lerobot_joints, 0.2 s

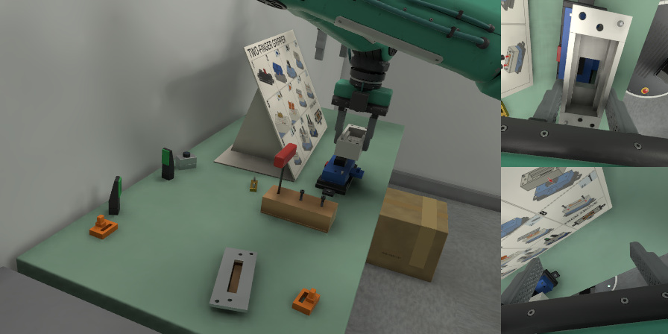R joints 96 27 -83 82 -86 100 -124, 659 -126 1029, -1 0 -100, 0 -100 0, 110. L joints 107 32 -112 125 94 -72 19, 436 99 903, 0 1 -100, -94 -34 -1, 50. Torso joints 577. Camera 27 927 1217, 58 -71 -41, -74 -67 12
{"right_j1.pos": 95.6, "right_j2.pos": 27.3, "right_j3.pos": -83.2, "right_j4.pos": 82.5, "right_j5.pos": -86.2, "right_j6.pos": 99.9, "right_j7.pos": -124.3, "right_grip.pos": 100, "left_j1.pos": 106.5, "left_j2.pos": 32.3, "left_j3.pos": -111.9, "left_j4.pos": 125.0, "left_j5.pos": 93.9, "left_j6.pos": -72.2, "left_j7.pos": 19.4, "left_grip.pos": 45, "t1.pos": 577.0}

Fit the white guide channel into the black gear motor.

{"right_j1.pos": 95.6, "right_j2.pos": 27.4, "right_j3.pos": -83.2, "right_j4.pos": 82.6, "right_j5.pos": -86.2, "right_j6.pos": 99.9, "right_j7.pos": -124.3, "right_grip.pos": 100, "left_j1.pos": 105.7, "left_j2.pos": 32.0, "left_j3.pos": -112.4, "left_j4.pos": 125.0, "left_j5.pos": 92.5, "left_j6.pos": -71.6, "left_j7.pos": 20.2, "left_grip.pos": 36, "t1.pos": 577.1}
